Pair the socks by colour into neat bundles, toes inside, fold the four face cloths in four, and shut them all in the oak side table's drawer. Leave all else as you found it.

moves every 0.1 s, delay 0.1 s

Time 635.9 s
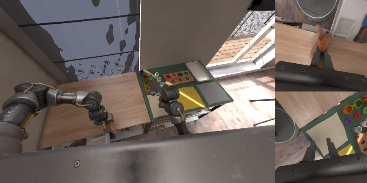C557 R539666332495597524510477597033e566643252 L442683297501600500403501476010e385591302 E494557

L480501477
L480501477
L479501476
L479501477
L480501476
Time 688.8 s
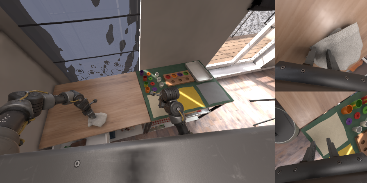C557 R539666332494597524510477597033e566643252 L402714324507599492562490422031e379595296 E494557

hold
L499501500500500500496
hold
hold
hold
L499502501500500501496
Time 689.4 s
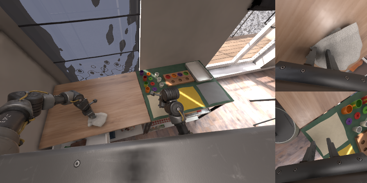C557 R539666332494597524510477597033e566643252 L402714324507599492562489422028e379595296 E494557

hold
hold
hold
L499501500501500500496
hold
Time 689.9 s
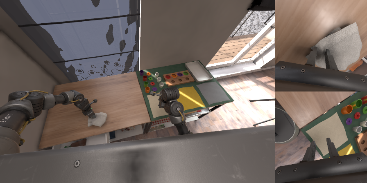C557 R539666332494597524510477597033e566643252 L402714324507599492562489422021e379595296 E494557

hold
hold
L499502501500500501497
hold
hold
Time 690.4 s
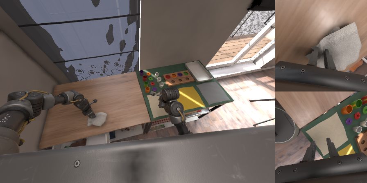C557 R539666332494597524510477597033e566643252 L401714324507599492562489422019e380595296 E494557

hold
L499502500500500500491
L499502500500500500491
L499502501500500500495
L499501501501500501495
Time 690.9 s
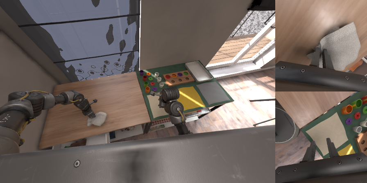C557 R539666332494597524510477597033e566643252 L401714324507599492562489422010e380595296 E494557

L499501500501500501495
hold
L500502500500500500500
hold
hold
L500502500500500500490
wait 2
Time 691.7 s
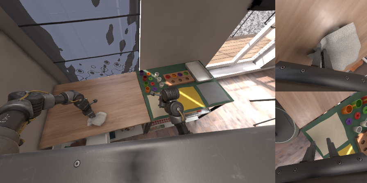C557 R539666332495597524510477597033e566643252 L401714324507599492562489422006e380595296 E494557

hold
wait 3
L500497500501500501500
L500492500502500501500
L501485499503500502500
L503479499503500503500
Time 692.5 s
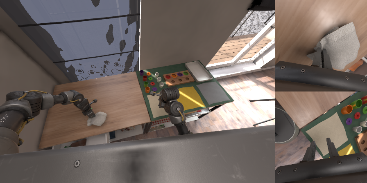C557 R539666332495597524510477597033e566643252 L402712324506600494562491422005e377593295 E494557

L504472499504500504500
L506468500505500504500
L507466501504503503500e488477502
L509466502501506501500
L511465503500509500500
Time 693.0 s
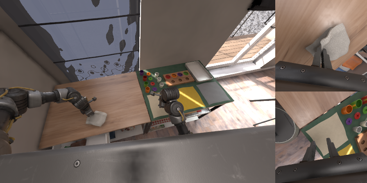C557 R539666332495597524510477597033e566643252 L404696324500600501560501420005e370582296 E494557

L513464504500509500500
L513464504500509500500
L512467503499510500500
L508471502499510500500
L505475501500511500500e500482506
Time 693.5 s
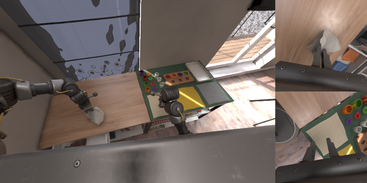C557 R539667332495597524510477597033e566643252 L410679325500600500546500411005e369572298 E494557

L502478501500513500500
L500480502500515500500
L500481503500516500500
L499481504500516500500
L499482505500517500500
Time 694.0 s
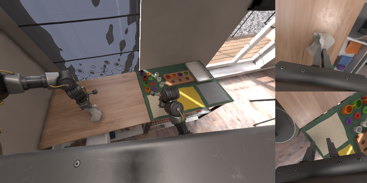C557 R539667332495597524510477597033e566643252 L411668327500600501523501403005e367564300 E494557

L498483507500516500500
L498484508500516500500
L498485509500516500500
L498486509500517500500
L497486510500517500500
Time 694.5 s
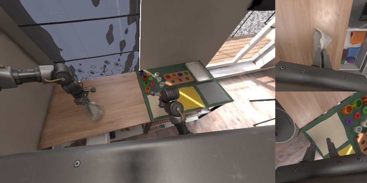C557 R539667332495597524510477597033e566643252 L410659330500600501495501400005e367558300 E494557

L497486510500516501500e504487505
L497486511500516500500e504486505
L497487511500516500500
L497488511500516500500
L497489512500516500500
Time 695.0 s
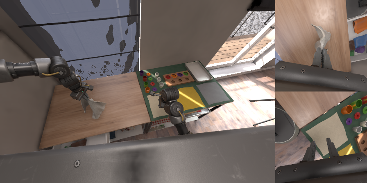C557 R539667332495597524510477597033e566643251 L408653336500600500467501406005e368553302 E494557

L497489512500517500500
L497490512500517500500
L497489511500516500500
L497490511500516500500
L498491511500516500500
